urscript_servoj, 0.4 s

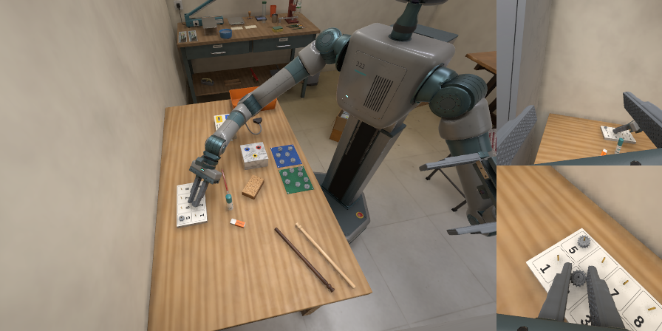R joints 45 28 -45 80 -145 56 18, 830 -205 52, 66 21 -72, 30 -95 0, 23. L joints -1 42 51 144 -90 69 18, 457 379 452, 86 -50 -7, -45 -82 34, 128. Torso joints 738. Base. Camera 932 338 864, -38 -53 -76, -80 61 -2
servoj([0.7837, 0.4922, -0.7928, 1.3940, -2.5231, 0.9740, 0.3181]) # right
rq_move(210) # right
servoj([-0.0179, 0.7253, 0.8970, 2.5109, -1.5778, 1.1972, 0.3221]) # left
rq_move(0) # left
set_torso([0.738])
set_base([0.000, 0.000, 0.0000])

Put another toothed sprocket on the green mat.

servoj([0.8010, 0.4991, -0.7884, 1.4196, -2.5117, 1.0095, 0.3237]) # right
rq_move(218) # right
set_base([0.000, 0.000, -0.0001])
